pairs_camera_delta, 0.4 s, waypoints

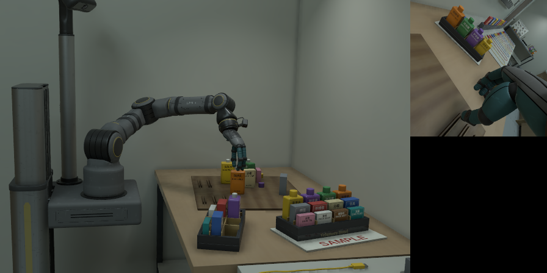R 103 93 1589, -2 99 14, 32 14 -94, 41, tips 13 12 105, 18 66 105, 3 66 105. Base. Camera 470, 2 -99 -16

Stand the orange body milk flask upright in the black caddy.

position x=+8 y=-2 z=+87 rotation rx=+0.1 ry=+21.9 rz=-1.4 grip=+1 thumb thumb_x=+0 thumb_y=-1 thumb_z=+0 index index_x=+0 index_y=+0 index_z=+0 middle middle_x=+0 middle_y=+0 middle_z=+0 | base forward=+0 left=+0 turn_left=+0.0
